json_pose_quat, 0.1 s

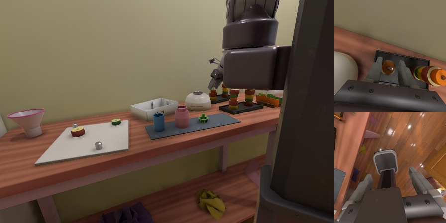R 327 -124 1107, 0 0 -100, 0 -100 0, 94. L 567 405 954, 29 47 -83, 86 -52 1, 41. Base. Camera -461 147 1141, 82 48 -31, 49 -87 -5
{"right": {"position": [0.327, -0.124, 1.107], "rotation": [0.001, 1.000, 0.000, -0.001], "gripper": 0.094}, "left": {"position": [0.567, 0.405, 0.954], "rotation": [0.138, -0.834, -0.471, -0.252], "gripper": 0.041}, "base": [0.000, 0.000, 0.000]}

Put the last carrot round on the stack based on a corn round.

{"right": {"rotation": [0.001, 1.000, 0.000, 0.000]}, "left": {"position": [0.567, 0.407, 0.964], "rotation": [0.139, -0.834, -0.471, -0.252]}}
